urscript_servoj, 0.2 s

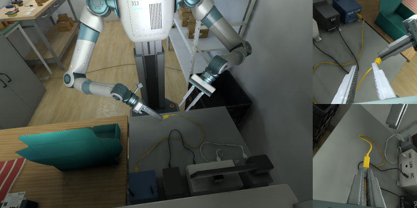R joints 24 36 -54 116 51 -49 -53, 506 -2 105, 28 73 -63, 85 10 51, 7. L joints 23 47 -39 126 63 -62 20, 509 127 178, 30 -64 -71, -61 -70 38, 34. Torso joints 804. Base. Camera 1012 -55 788, -67 5 -74, 13 99 -5
servoj([0.4271, 0.6203, -0.9352, 2.0312, 0.8912, -0.8571, -0.9331]) # right
rq_move(241) # right
servoj([0.4074, 0.8282, -0.6740, 2.2029, 1.0956, -1.0829, 0.3471]) # left
rq_move(188) # left
set_torso([0.804])
set_base([0.000, 0.000, 0.0000])

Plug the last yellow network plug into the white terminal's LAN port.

servoj([0.4703, 0.6371, -0.9969, 1.9720, 1.0044, -0.7011, -1.1907]) # right
rq_move(255) # right
servoj([0.4020, 0.8137, -0.6835, 2.1880, 1.0788, -1.0762, 0.3407]) # left
set_base([0.000, 0.000, -0.0002])
